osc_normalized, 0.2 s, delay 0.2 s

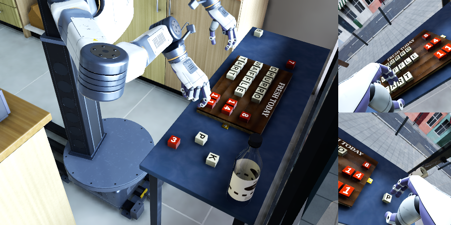R 430 -204 894, 0 0 -100, 92 -38 0, 42, tips 15 18 125, 24 75 125, 6 76 125, -10 40 66, -21 39 59. L 458 129 891, 0 -1 -100, -97 26 -1, 42, tips 15 -19 124, 23 -76 125, 6 -76 125, -10 -40 66, -22 -39 60. Base. Camera 557 -987 1588, -18 70 -69, 96 28 3

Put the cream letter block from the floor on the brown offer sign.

done
